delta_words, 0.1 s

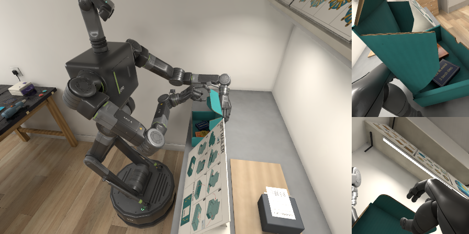R 135 537 822, 95 31 -8, 31 -95 -2, 45, tips 15 17 124, 23 77 125, 6 77 125, -10 40 63, -21 39 57. L 225 732 879, -23 97 -6, -10 4 99, 96, tips 15 12 123, 22 -96 126, 4 -106 125, -13 -107 122, -27 -102 104. Base. Camera 1606, -3 64 77, 100 4 0

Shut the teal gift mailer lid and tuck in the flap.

R left 2 up 9 tipaway 1 tipleft 9 open 3t500498500i500501500m500501500r500500502l500500502 L right 0t500500500i499491498m500500500r500500500l499498498 B500500500
